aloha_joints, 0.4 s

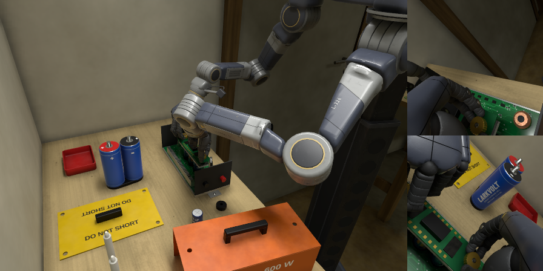R joints 59 35 -87 99 32 -63 4, 481 -129 96, -1 -1 -100, 87 49 -1, 15, tips 18 32 123, 23 62 124, 5 63 124, -10 40 60, -21 40 54. L joints 25 50 -74 73 82 -77 -72, 438 9 97, 0 1 -100, 35 94 1, 20, tips 14 -29 124, 24 -64 126, 6 -65 126, -10 -40 66, -21 -39 59. Torso joints 687. Base. Camera 563 734 611, -15 -85 -51, -99 16 3
[0.430, 0.868, -1.298, 1.272, 1.426, -1.349, -1.254, 0.21, 0.014, -0.029, 0.124, 0.024, -0.064, 0.126, 0.006, -0.065, 0.126, -0.010, -0.040, 0.066, -0.021, -0.039, 0.059, 1.030, 0.605, -1.512, 1.729, 0.557, -1.102, 0.075, 0.16, 0.018, 0.032, 0.123, 0.023, 0.062, 0.124, 0.005, 0.063, 0.124, -0.010, 0.040, 0.060, -0.021, 0.040, 0.054, 0.687, 0.000, 0.000, 0.000]

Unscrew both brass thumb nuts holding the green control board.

[0.677, 0.599, -1.385, 1.650, 0.791, -1.127, -0.336, 0.05, 0.015, -0.031, 0.124, 0.023, -0.063, 0.125, 0.007, -0.062, 0.125, -0.010, -0.041, 0.066, -0.022, -0.039, 0.059, 0.867, 0.885, -1.451, 1.403, 1.388, -1.156, -0.970, 0.02, 0.014, 0.046, 0.119, 0.022, 0.058, 0.123, 0.006, 0.057, 0.122, -0.010, 0.041, 0.058, -0.021, 0.041, 0.052, 0.687, 0.000, 0.000, 0.000]
